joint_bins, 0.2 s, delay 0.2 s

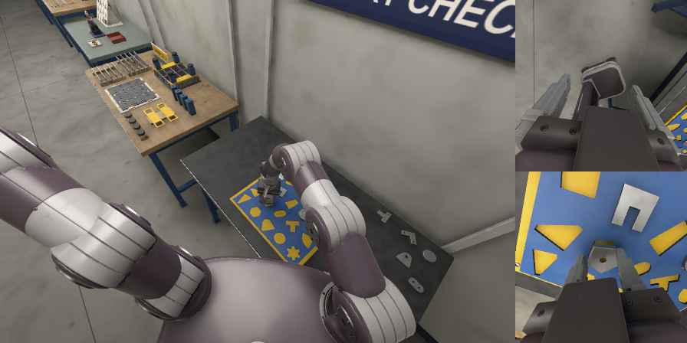R joints -27 71 3 78 0 28 27, 482 24 44, 0 0 -100, 0 -100 0, 48. L joints 68 16 29 118 0 16 -11, 168 461 195, 0 0 -100, 84 -54 0, 94. Torso joints 857. Base. Camera 16 12 874, 59 8 -80, 13 -99 0

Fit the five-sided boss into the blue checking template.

128 130 128 127 128 127 128 104 128 128 128 128 128 128 128 255 128 128 128 128
